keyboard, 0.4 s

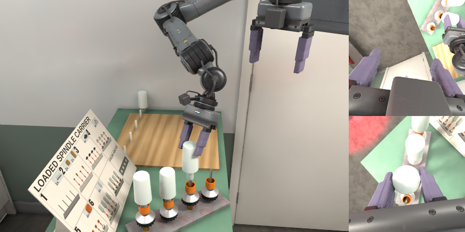R 40 484 699, -32 87 -39, -77 0 64, 46. L 220 200 619, 0 100 0, -73 0 69, 94. Base. Camera 738, -1 47 88, 100 1 0

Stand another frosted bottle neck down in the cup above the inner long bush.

R> f11 x12
